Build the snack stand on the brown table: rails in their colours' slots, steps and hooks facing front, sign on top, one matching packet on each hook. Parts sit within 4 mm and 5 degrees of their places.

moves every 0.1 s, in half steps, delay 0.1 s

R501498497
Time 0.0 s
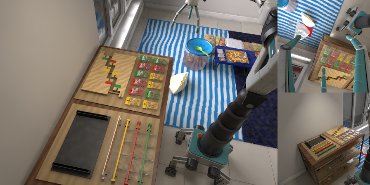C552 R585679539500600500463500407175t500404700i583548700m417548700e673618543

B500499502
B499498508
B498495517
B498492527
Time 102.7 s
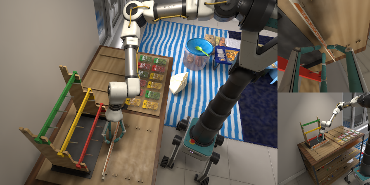C552 R472730353488592464536470412025t500481699i516510699m484509699e500618460

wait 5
R500498500
hold
hold
hold
hold
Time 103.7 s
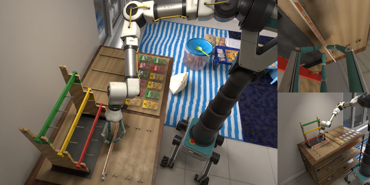C552 R472730353488592464536470412025t500481699i516510699m484509699e500619459

R503506501500502500500
R503516501
R503528501501502497500
R501534502t500502500i498499500m502499500
R501534502t500504500i496498500m504498500
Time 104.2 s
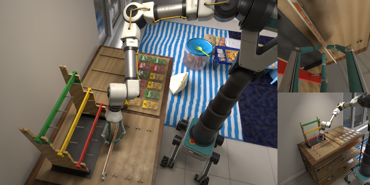C552 R472733353488593464535470411025t500481699i516510699m484509699e500620459

R503530501t500504500i496498500
Rt500504500i496497500m504498500
R504510501t500504500i496497500m504498500
Rt500504500i496497500m504498500
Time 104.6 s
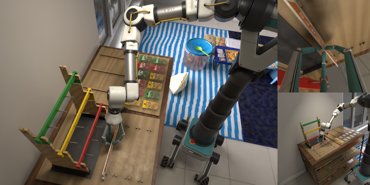C552 R472737353489593464535470411014t500487699i512507699m488507699e501622457

Rt500504500i496498500m504498500
Rt500504500i496498500m504498500
Rt500504500i500501500m504498500
Rt500505500m504498500
Rt500499500i500500499m504497500
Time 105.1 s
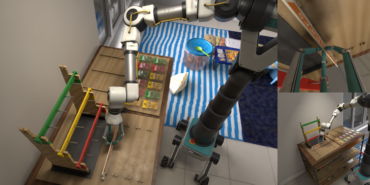C552 R472738353489593464535470411005t500492699i509506700m493504700e501623457

Rt500501500i498498499m501499500
Rt500505498i492495497m506497497
R503496501t500510496i487492495m511495494
R503482501t500511496i485491494m514493494
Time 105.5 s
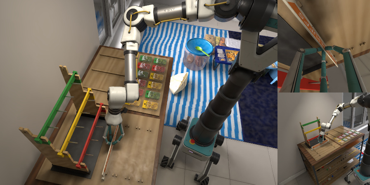C552 R472738353489593464535470411002t500494699i509506699m495502699e501623457

R503462501t500510496m513493494
R501428502
R497396503
R487372506
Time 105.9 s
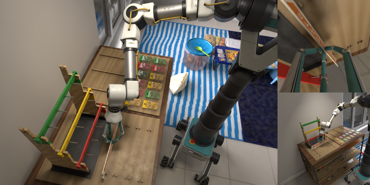C552 R471731353489593464535470411000t500495699i508505699m496502699e501621458

R481360506501500502500
R473356507
R467356509501500502500
R463356508
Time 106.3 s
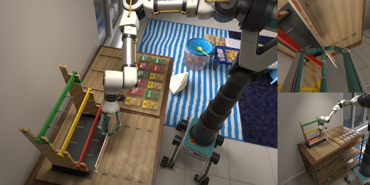C552 R468710354488593465535471411000t500495699i508505699m495502699e500611464

R463356510501500502500
R463356510
R463356510
R461356508501500502500
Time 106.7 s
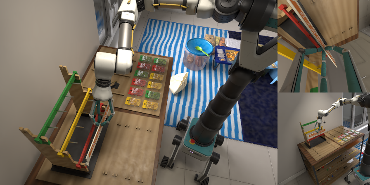C552 R461688355487593465535471411000t500495699i508505699m496502699e500603468

R461356508
R461356508499500503500
R461356510
R461356510501500502500
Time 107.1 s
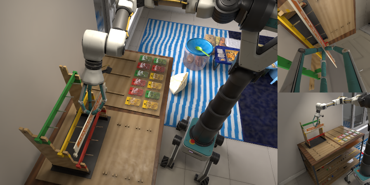C552 R455666356486592465536471411000t500495699i508505699m496502699e500599469

R461358510501500504500
R453362511e485496454
R443370512
R424382518
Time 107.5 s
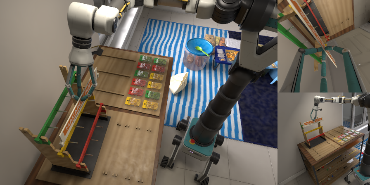C552 R447644358485592465536472411000t500495699i508505699m496502699e499597466

R406400522
R388424526
R378450527501500502500
R385482527
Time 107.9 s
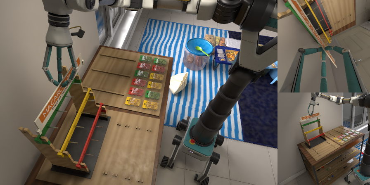C552 R432629361485592465536472411000t500495699i508505699m496502699e497597457

R400510524
R426528518
R450532514
R473524509
